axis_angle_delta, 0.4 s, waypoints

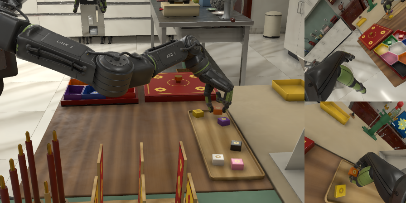R 631 -398 38, 0 0 -100, 80 -60 0, 14, tips 15 26 125, 15 65 126, 7 44 69, -10 41 61, -21 40 56. L 500 274 275, 0 0 -100, -82 57 0, 96, tips 15 12 123, 21 -106 124, 4 -106 125, -13 -107 122, -28 -104 102. Base. Camera -118 -1213 495, 49 79 -37, 85 -53 -1

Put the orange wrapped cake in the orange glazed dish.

right position: -1.9 6.1 5.3; rotation: 0.00 -0.01 1.00 11.1; gripper: 0.0; thumb: 0.0 0.5 -0.1; index: 0.1 -0.6 -0.1; middle: 0.0 0.0 0.0; ring: 0.0 0.0 0.0; little: 0.0 0.0 0.0
left position: 0.0 0.0 0.0
base: 0.0 0.0 0.0
